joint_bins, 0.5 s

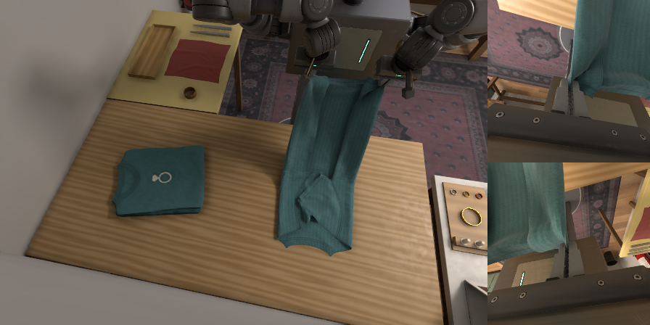R joints 130 21 -87 127 -62 59 35, 270 -96 349, -37 0 -93, 0 -100 0, 4. L joints 141 26 -102 132 -50 61 32, 269 136 348, -37 -1 -93, 1 -100 1, 5. Torso joints 687. Base. Camera 960 -161 1016, -44 -11 -89, -19 98 -3

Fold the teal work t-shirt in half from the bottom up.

130 128 129 126 127 131 127 0 130 127 129 126 126 132 127 16 128 128 128 128
